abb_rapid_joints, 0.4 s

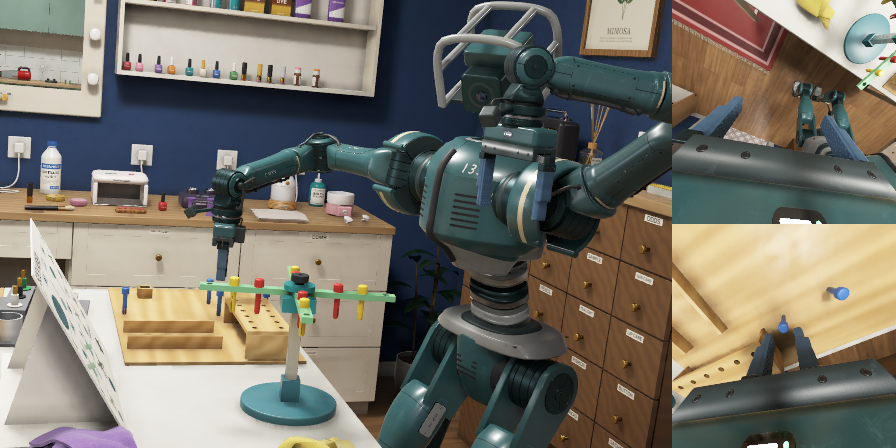R joints 99 88 -112 106 -93 77 -132, 368 -465 108, 1 0 -100, -50 -87 -1, 28. L joints 13 128 13 114 -44 96 -153, 297 349 418, 0 0 -100, 0 -100 0, 110. Torso joints 409. Base. Camera 1264 1336 603, -54 -82 -17, -84 54 10
T_ROB_R: MoveAbsJ [98.9,87.8,-111.6,105.7,-93.3,77.0,-131.6], vmax, fine, tool0;
T_ROB_R: g_MoveTo 28.4;
T_ROB_L: MoveAbsJ [12.8,128.4,12.8,114.0,-44.4,96.1,-153.4], vmax, fine, tool0;
T_ROB_L: g_MoveTo 110.0;
Set_torso [409.0];
Set_base [0.0,0.0,0.0];

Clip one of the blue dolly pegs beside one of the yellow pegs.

T_ROB_R: MoveAbsJ [95.9,86.7,-113.1,104.9,-94.4,72.7,-131.1], vmax, fine, tool0;
